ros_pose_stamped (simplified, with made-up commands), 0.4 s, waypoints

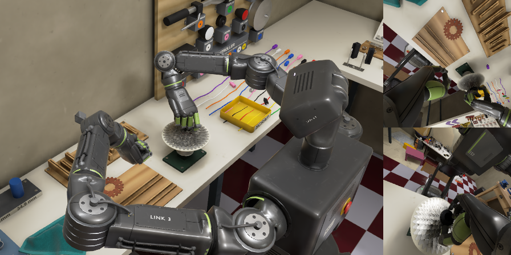R 493 -135 137, 0 0 -100, -97 26 0, 28, tips 16 17 106, 16 77 107, 6 43 74, -10 40 66, -21 39 60. L 467 67 225, -3 -98 -20, 11 -21 97, 0, tips 32 -78 94, 29 -110 121, 5 -40 64, -10 -37 59, -22 -38 55. Base. Camera -211 768 1067, 47 -62 -63, -77 -64 5
right_pose: {position: {x: 0.4927, y: -0.1345, z: 0.1373}, orientation: {x: 0.608, y: -0.794, z: 0.001, w: 0.002}}
right_gripper: {position: 0.0280}
right_thumb: {thumb_x: 0.0157, thumb_y: 0.0172, thumb_z: 0.1065}
right_index: {index_x: 0.0162, index_y: 0.0769, index_z: 0.1071}
right_middle: {middle_x: 0.0063, middle_y: 0.0435, middle_z: 0.0739}
right_ring: {ring_x: -0.0098, ring_y: 0.0402, ring_z: 0.0658}
right_little: {little_x: -0.0214, little_y: 0.0387, little_z: 0.0596}
left_pose: {position: {x: 0.4672, y: 0.0667, z: 0.2246}, orientation: {x: 0.775, y: 0.034, z: -0.048, w: 0.629}}
left_gripper: {position: 0.0000}
left_thumb: {thumb_x: 0.0324, thumb_y: -0.0778, thumb_z: 0.0942}
left_index: {index_x: 0.0286, index_y: -0.1096, index_z: 0.1214}
left_middle: {middle_x: 0.0053, middle_y: -0.0402, middle_z: 0.0637}
left_ring: {ring_x: -0.0097, ring_y: -0.0374, ring_z: 0.0588}
left_little: {little_x: -0.0221, little_y: -0.0375, little_z: 0.0547}
base: {forward: 0.0000, left: 0.0000, turn_left: 0.000}

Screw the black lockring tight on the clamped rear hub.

right_pose: {position: {x: 0.4932, y: -0.1346, z: 0.1371}, orientation: {x: 0.607, y: -0.795, z: 0.003, w: 0.003}}
right_gripper: {position: 0.0218}
right_thumb: {thumb_x: 0.0168, thumb_y: 0.0222, thumb_z: 0.1065}
right_index: {index_x: 0.0162, index_y: 0.0719, index_z: 0.1081}
right_middle: {middle_x: 0.0063, middle_y: 0.0434, middle_z: 0.0737}
right_ring: {ring_x: -0.0098, ring_y: 0.0403, ring_z: 0.0659}
right_little: {little_x: -0.0207, little_y: 0.0389, little_z: 0.0588}
left_pose: {position: {x: 0.4672, y: 0.0658, z: 0.2245}, orientation: {x: 0.775, y: 0.039, z: -0.044, w: 0.629}}
left_thumb: {thumb_x: 0.0323, thumb_y: -0.0777, thumb_z: 0.0942}
left_index: {index_x: 0.0285, index_y: -0.1095, index_z: 0.1216}
left_middle: {middle_x: 0.0054, middle_y: -0.0401, middle_z: 0.0644}
left_ring: {ring_x: -0.0095, ring_y: -0.0377, ring_z: 0.0592}
left_little: {little_x: -0.0216, little_y: -0.0375, little_z: 0.0557}
base: {forward: 0.0001, left: -0.0004, turn_left: 0.000}
